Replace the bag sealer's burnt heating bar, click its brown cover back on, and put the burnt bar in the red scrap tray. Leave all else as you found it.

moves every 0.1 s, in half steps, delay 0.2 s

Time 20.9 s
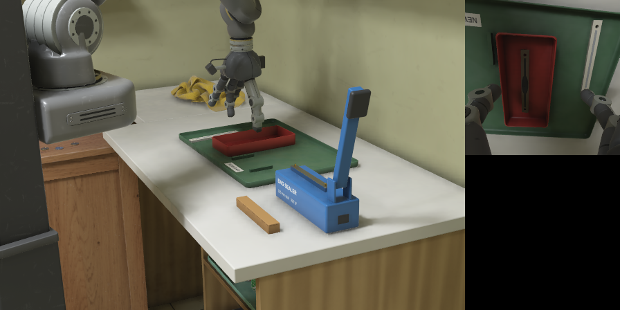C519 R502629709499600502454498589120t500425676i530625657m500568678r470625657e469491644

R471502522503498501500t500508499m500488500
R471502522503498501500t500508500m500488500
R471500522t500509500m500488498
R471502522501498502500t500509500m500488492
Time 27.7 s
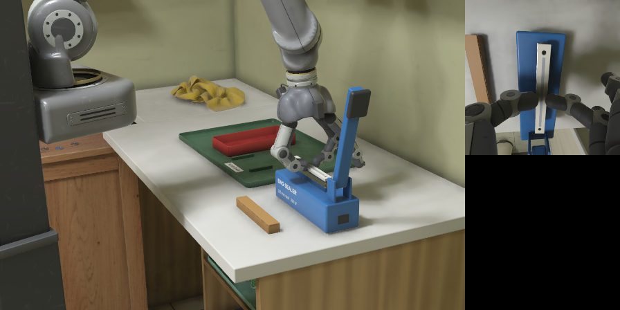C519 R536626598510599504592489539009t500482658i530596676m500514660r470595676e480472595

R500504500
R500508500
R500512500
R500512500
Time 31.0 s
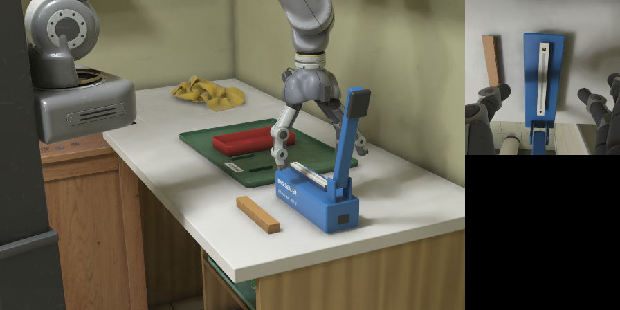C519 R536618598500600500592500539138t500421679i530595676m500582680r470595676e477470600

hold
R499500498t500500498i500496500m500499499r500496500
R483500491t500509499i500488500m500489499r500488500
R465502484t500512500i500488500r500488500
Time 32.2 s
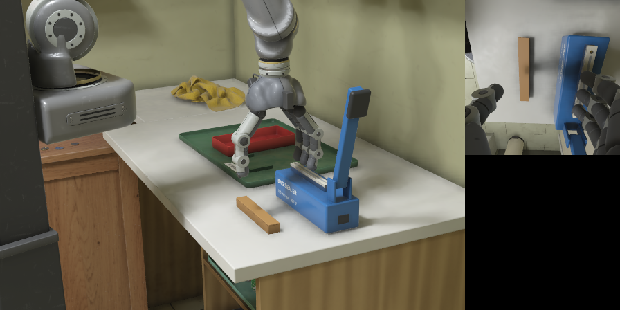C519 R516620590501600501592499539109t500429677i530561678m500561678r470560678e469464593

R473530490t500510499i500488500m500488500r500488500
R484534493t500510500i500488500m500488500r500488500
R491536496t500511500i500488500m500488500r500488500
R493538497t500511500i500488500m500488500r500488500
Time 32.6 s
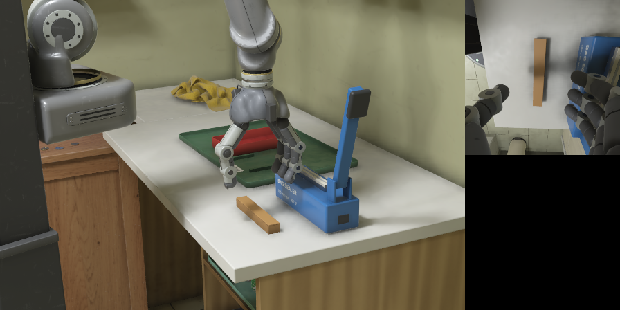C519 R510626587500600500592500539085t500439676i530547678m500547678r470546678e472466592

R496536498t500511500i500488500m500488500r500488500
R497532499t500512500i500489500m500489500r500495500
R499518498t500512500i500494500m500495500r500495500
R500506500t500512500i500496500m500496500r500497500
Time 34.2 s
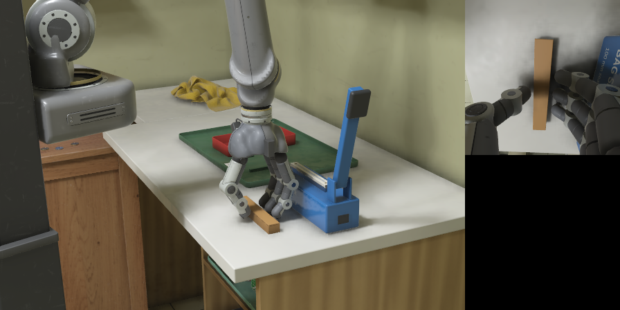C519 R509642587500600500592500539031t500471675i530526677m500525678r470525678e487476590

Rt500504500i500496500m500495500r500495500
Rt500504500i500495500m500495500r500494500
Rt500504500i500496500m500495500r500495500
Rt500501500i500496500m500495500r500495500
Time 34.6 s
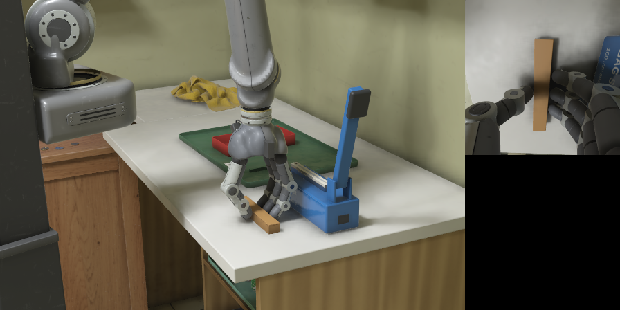C519 R509642587500600500592500539023t500474676i530521678m500520678r470520678e487477590

Rt500499500i500499500m500500499r500499500
Rt500512496i500495498m500494498r500494498
Rt500526489i500488496m500488495r500488495
R500492500t500537482i500482493m500481493r500481492
R500472500t500534483i500482493r500481492
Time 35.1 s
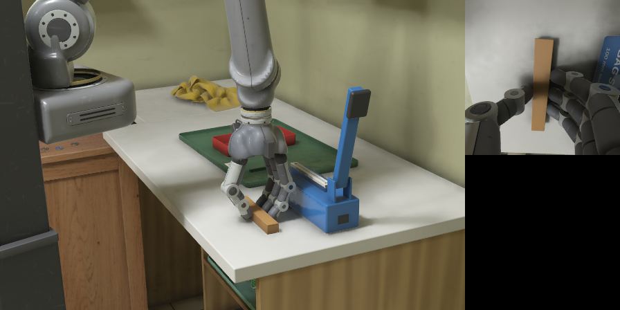C519 R509642587500600500592500539020t500475676i530519678m500518678r470518678e487476590

R502448499i500481492m500480492
R503424501r500480491
R510414506
R534420515
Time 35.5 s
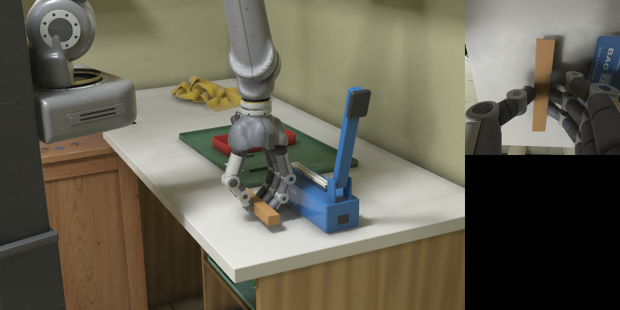C519 R509634587500600500592500539018t500478675i530519678m500518678r470518678e477469592

R559440525
R580468534500498500500
R589492536
R586500535500498500500
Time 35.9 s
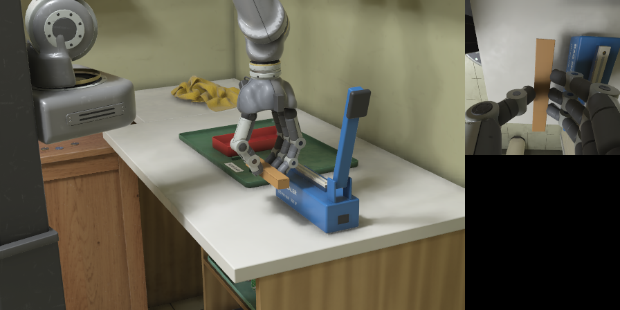C519 R518618591500600500592500539017t500477675i530519678m500518678r470517678e469464595

R571504530500498500500
R545512520
R522516510
R508510502
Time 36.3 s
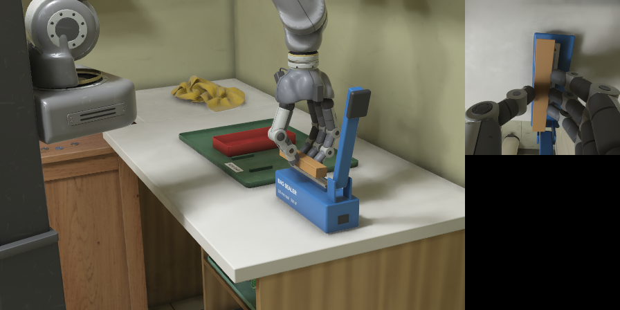C519 R535619598500600500591500541017t500477675i530519678m500518678r470517678e477471600

hold
hold
hold
R498508501
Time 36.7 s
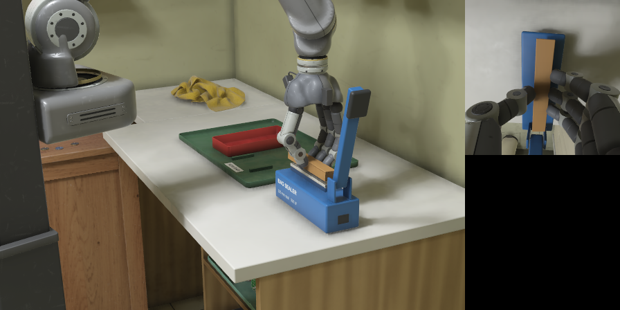C519 R537620598500600500591500541017t500477675i530519678m500518678r470517678e479472600

R497514499500498500500
R497518499
R499518498
R500516500
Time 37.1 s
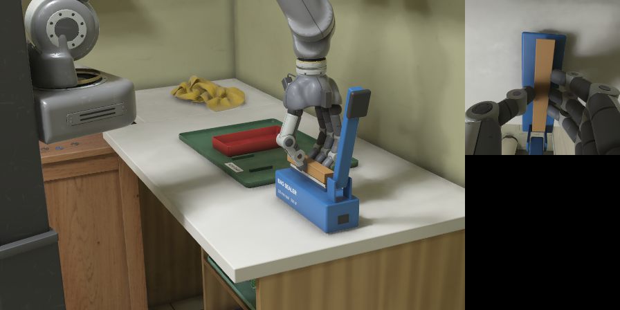C519 R537622599500600500591500541017t500477675i530519678m500518678r470517678e480473600

R500514500
R500510500
hold
hold
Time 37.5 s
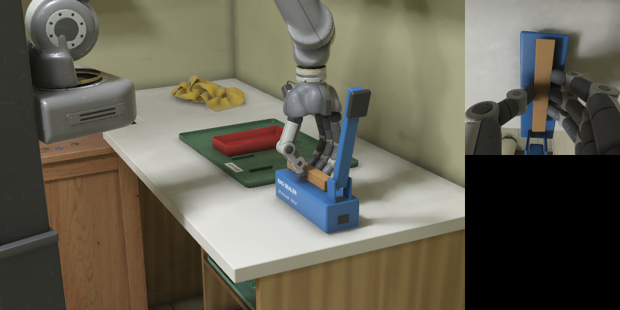C519 R537626599500600500591500541017t500477675i530519677m500518678r470517678e482474600

R500510500
R500520500
R500524500
R500530500
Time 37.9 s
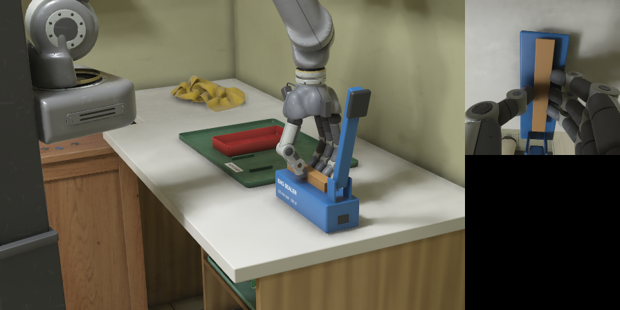C519 R537627598501600500591499541017t500477675i530518677m500517677r470517677e483475600

R500530500
hold
hold
R500520500i500484495m500483494r500482494
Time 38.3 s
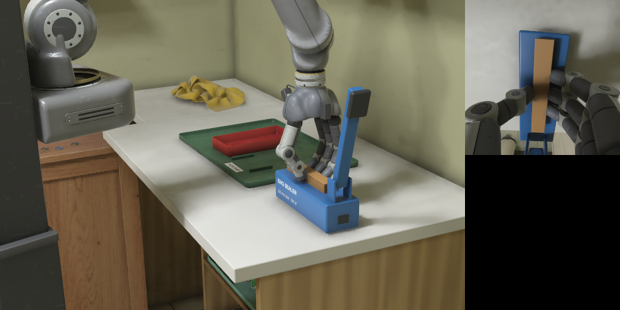C519 R537627599501600500591499541017t500476675i530517676m500517676r470516677e483475600

R500512500
R500504500
R500498500
R500498500
R500498500i500482493m500482493r500481492
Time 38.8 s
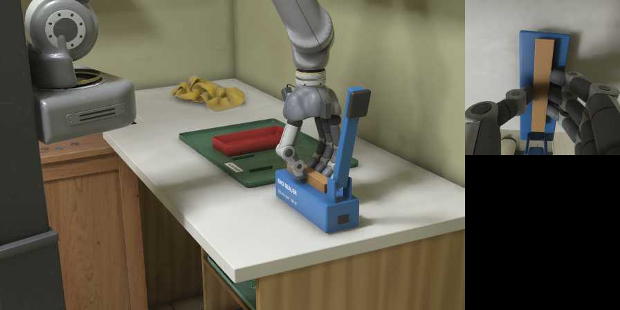C519 R537627598500600500591500541018t500476675i530518677m500517677r470517678e483475600

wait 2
Rt500518494i500491497m500490497r500490497
R500500500t500501500i500499500m500499500r500499500
Rt500499500i500501500m500501500r500501500
Rt500498500i500503500m500503500r500503500
Rt500497500i500504500m500504500r500504500
R500498500t500498500
R500482500t500498499
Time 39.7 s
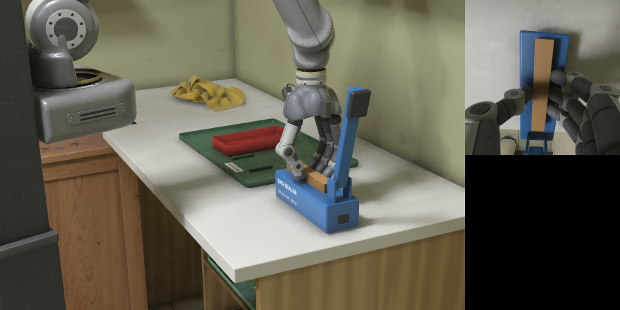C519 R537627598500600500591500541024t500473675i530521678m500520678r470519678e483475600

R496464498t500499500i500504500m500504500r500505500
R475460489t500501500m500504500r500505500
R451464480t500500501m500504500
R433470473i500502500
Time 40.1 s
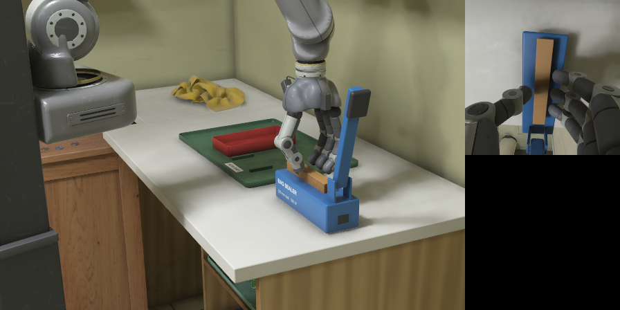C519 R533620597500600500591500541030t500472675i530525678m500525678r470525678e478470599

R422474467r500501500
R421476465
R427478467t500496500i500504500m500504500r500504500
R442484474t500487500i500512500m500513500r500513500
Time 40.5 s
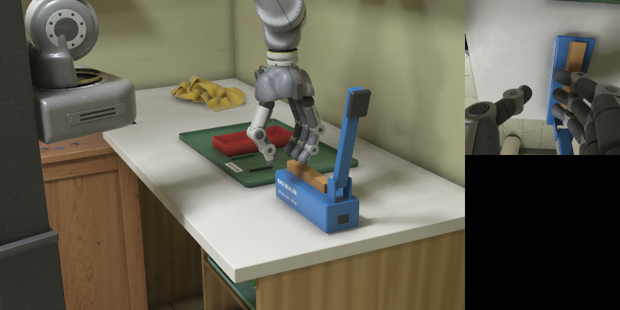C519 R518614591501600500591499541032t500472676i530526678m500526678r470526678e465462593

R460492484t500479500i500520500m500520500r500521500
R482496492t500479500i500521500m500521500r500521500
hold
hold
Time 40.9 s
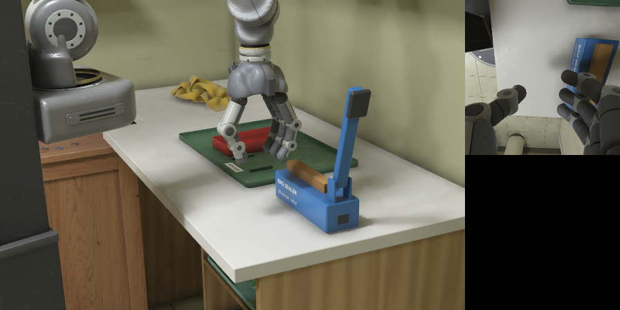C519 R509612587501600500591499541064t500456676i530543678m500543678r470544678e458458590

hold
Rm500501500
hold
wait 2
R498500501
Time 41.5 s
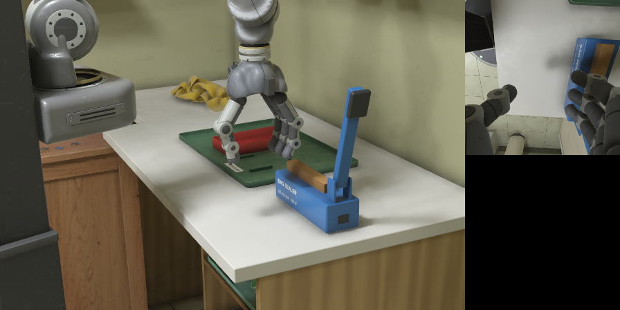C519 R509612587500600500591500541079t500448676i530550678m500550678r470550678e458458590

hold
R500500500
hold
hold
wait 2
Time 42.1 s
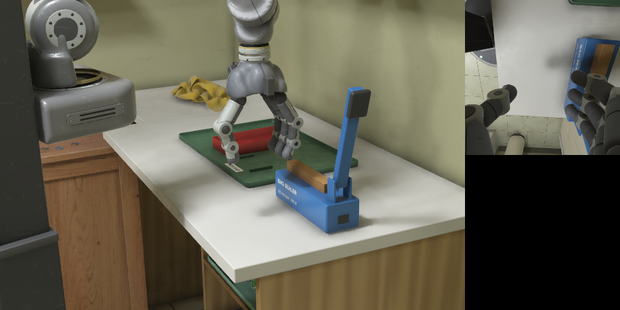C519 R509612587500600500591500541079t500448676i530550678m500550678r470550678e458458590

hold
hold
hold
hold
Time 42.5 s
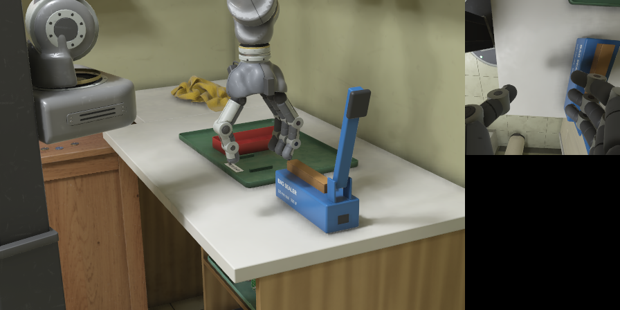C519 R509612587500600500591500541079t500448676i530550678m500550678r470550678e458458590

done
